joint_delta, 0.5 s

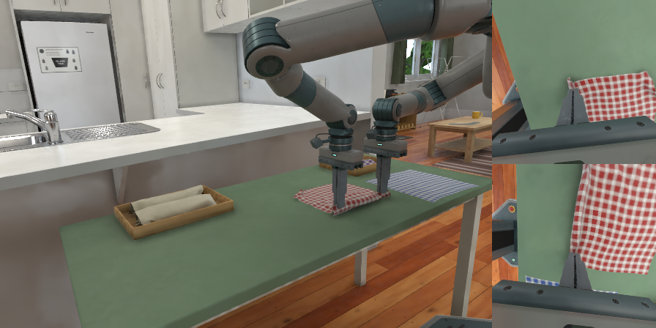R joints 59 6 -97 107 58 -90 13, 392 81 33, 0 0 -100, 100 -1 0, 2. L joints 80 53 -125 128 55 -62 -5, 393 284 33, 0 0 -100, 100 -1 0, 2. Torso joints 740. Base. Camera -260 1013 413, 82 -51 -25, -54 -84 -5

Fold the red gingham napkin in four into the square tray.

R492501493474492518476498 L485488500470496515493498 B500500500
